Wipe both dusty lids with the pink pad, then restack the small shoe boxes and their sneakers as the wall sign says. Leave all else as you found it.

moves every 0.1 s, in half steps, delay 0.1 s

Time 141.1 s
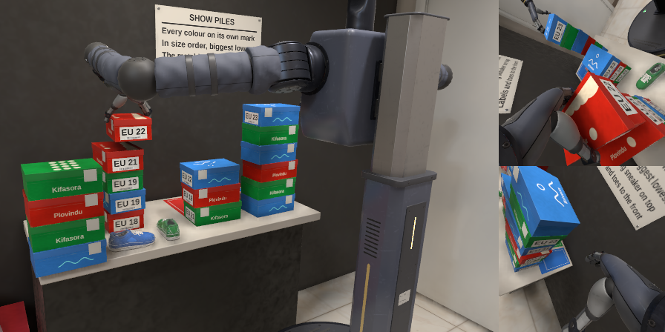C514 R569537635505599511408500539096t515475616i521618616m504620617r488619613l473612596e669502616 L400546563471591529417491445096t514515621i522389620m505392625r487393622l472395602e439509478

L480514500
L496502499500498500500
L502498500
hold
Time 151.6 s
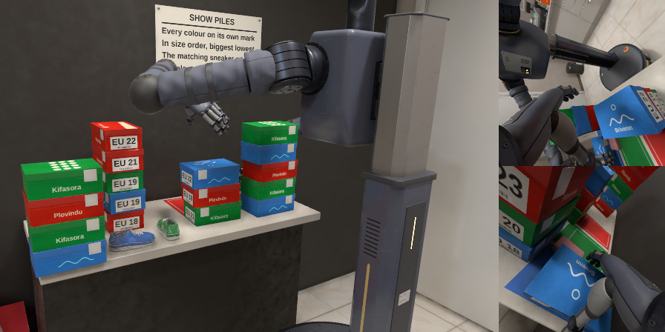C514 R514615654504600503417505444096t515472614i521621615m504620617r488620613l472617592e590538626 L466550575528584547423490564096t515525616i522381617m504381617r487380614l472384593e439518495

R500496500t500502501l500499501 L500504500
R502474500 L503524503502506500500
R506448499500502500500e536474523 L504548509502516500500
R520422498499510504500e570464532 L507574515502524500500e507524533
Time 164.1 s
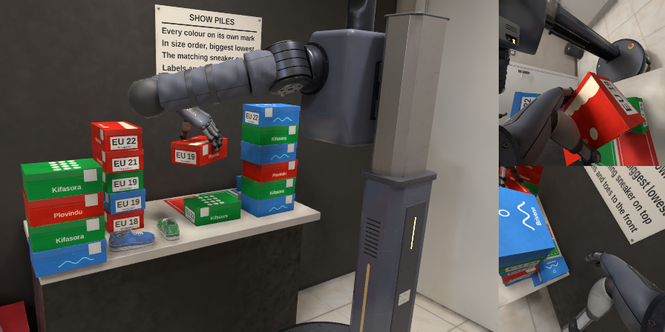C514 R551526645507600504407505536096t515475615i521619616m504620617r488620613l472616593e647499631 L459559574506591541406491534096t515515621i521388620m504392624r488393621l472397603e439517487

L455416471500464500500
L447418471500462500500e500460451
L438420470500462500500t496492501i499510503e501460457
L429428472500464500500
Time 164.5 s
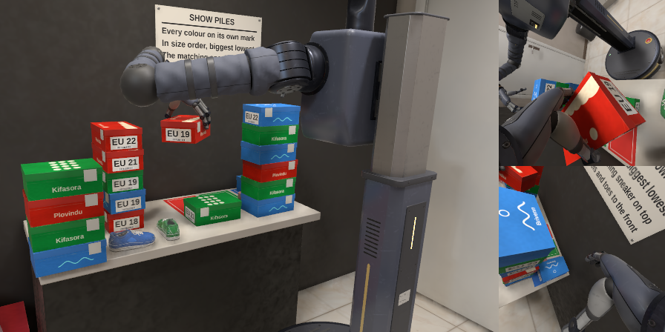C514 R551525645507600504407505536096t515475615i521619616m504620617r488620613l472616593e647499631 L446538567492591541400491502096t515515621i521389620m504392624r488393621l472397603e439509477

L421440476500464500500
L414452482500462500500
L407464487500462500500i500507503
L403478496500462500500
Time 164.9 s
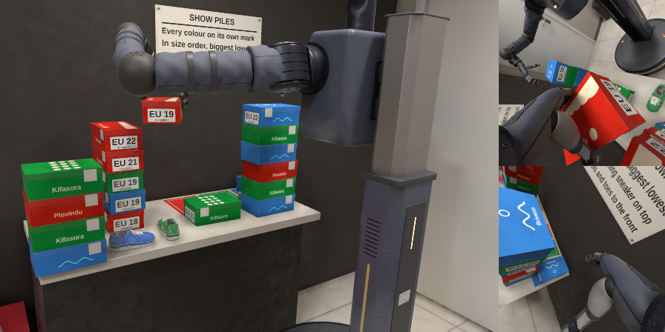C514 R551525645507600504407505536096t515475615i521619616m504620617r488620613l472616593e647499631 L429528562483591538403491477096t515515621i521390621m505392624r488393621l472397603e439505474

L400490501500464502500
L399504505498464502500t496493501r500506502
L404516508500466502500
L426524510500474502500e496496521
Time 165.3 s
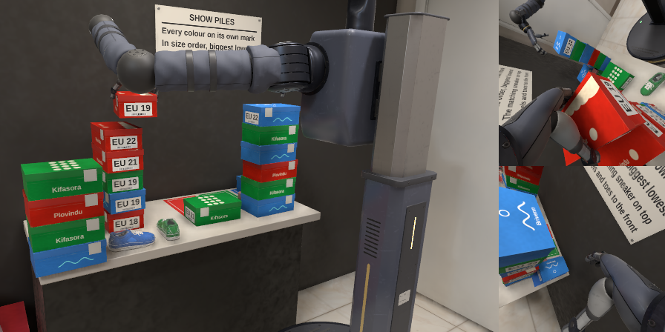C514 R551525645507600504407505536096t515475615i521619616m504620617r488620613l472616593e647499631 L406527562473591531413491451096t514515620i521389621m505392624r488393621l472397603e438505479

L453526508498482502500
L478516505
L496506501
hold
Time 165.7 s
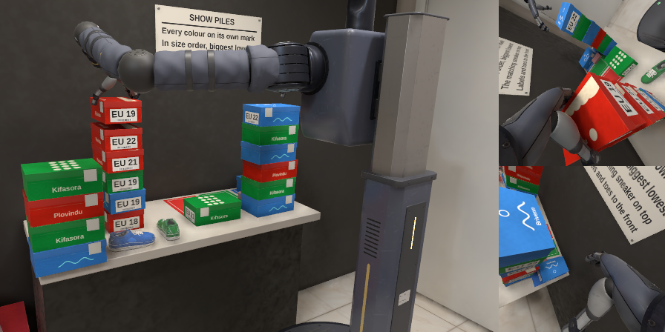C514 R551525645507600504407505536096t515475615i521619616m504620617r488620613l472616593e647499631 L397532563469591528419490442096t514515620i521389621m505392624r488393621l472397603e438505481

hold
Lt497493501i499508503r501507502
L500500500
L500508500500496500500
L500518500502494500500t498495501i499506502m500506501r500505501
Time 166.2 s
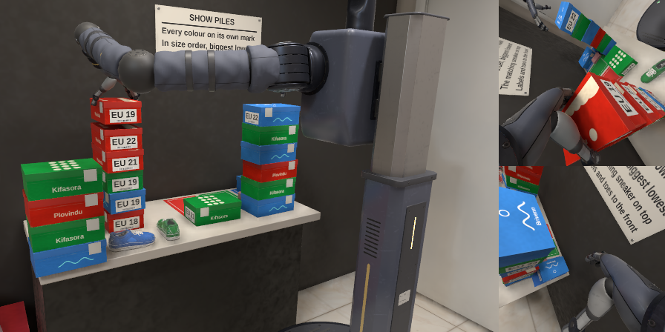C514 R551526645507600504407505536096t515475615i521619616m504620617r488620613l472616593e647499631 L397532564469591527420490441096t514516620i521389621m505393624r488393622l472397603e438505481

L500516500t499498501i500502501m500502501r500502500
L500510500t500501500i500499500m500499500r500499499
L502504500t500502499i500498499m500498499r500497499l500498499
L502502500t501502499i500498498m500497498r500497498l500497498
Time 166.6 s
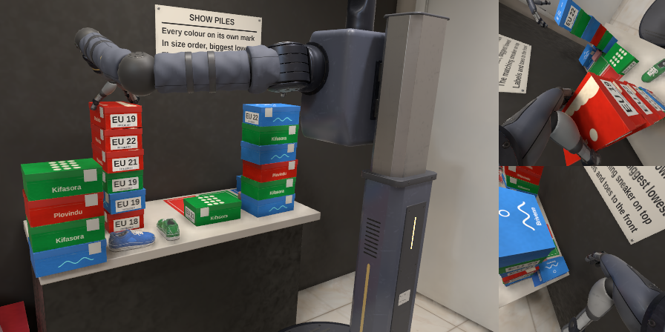C514 R551525645507600504407505536096t515475615i521619616m504620617r488620613l472616593e647499631 L397535564468591528421491440096t514518620i521387620m504391625r488392621l472397603e438506480

Lt501503498i500497497m500496497r500496498l500496497
L500502500t505506496i500493495m500491494r500490493l500489492
Lt501506497i500494497m500492495r500491495
Lt498503498i500498499r500493496
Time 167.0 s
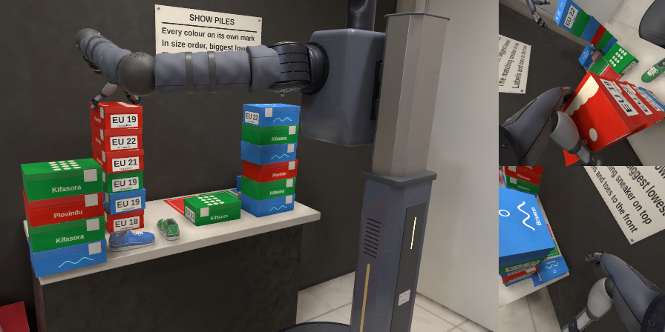C514 R551525645507600504407505536096t515475615i521619616m504620617r488620613l472616593e647499631 L397536564468591528421491440096t517523617i521382616m504385620r488384616l473390598e438506480

R500500498 L500496500t497501500i500501501l499496496
R489500486498506500500 L502474500
R476500472498514502500 L506450499500502500500
R463498463498518502500 L519436502498508502500l499498498
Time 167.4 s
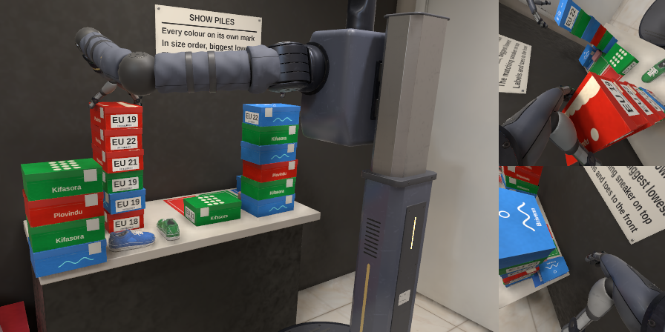C514 R549526643507600503408505539096t515475615i521619616m504620617r488620613l472616593e645498632 L397532564468591528421491440096t515525616i521381616m504381618r488380614l473386595e438505481

R455498454498522502500 L536438507498514502500
R445496444497526503500 L562460511500524502500
R437494436497532503500e413476523 L581486513501532504500
R433492428498534502500 L591508513498536502500
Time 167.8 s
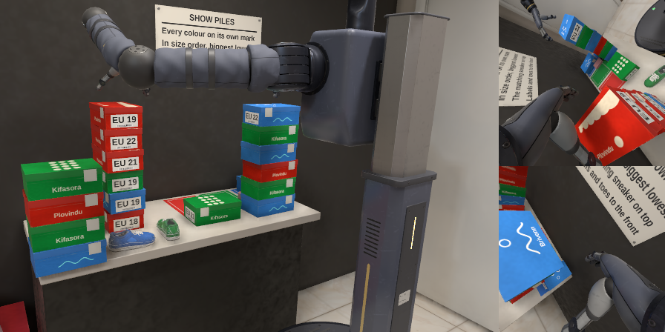C514 R539525632505600499417505555096t515475615i521619616m504620617r488620613l472616593e630496637 L408521566471590532413489452096t515525616i521381616m504381618r488380614l472386595e438503481

R434492422498534502500 L597522514498538500500e501504494
R440494419498536502500 L598530516500538500500
R450494421498534500500 L596536516500538498500
R467498431498526500500 L593542515498538498500
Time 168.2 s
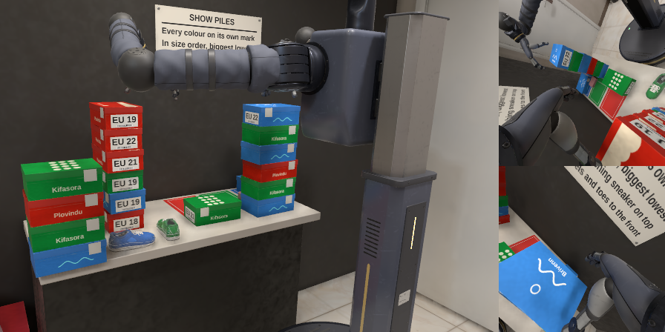C514 R525523614503600497435504575096t515475615i521619616m504620617r488620613l472616593e604490638 L429526569479590539403487478096t515525616i521381616m504381618r488380614l472386595e438505480

R479500451498520500500e442470488 L589548514498538498500
R491500475 L583554513498538498500
R498498492 L574560513498538498500
R502500500 L566566512500538498500
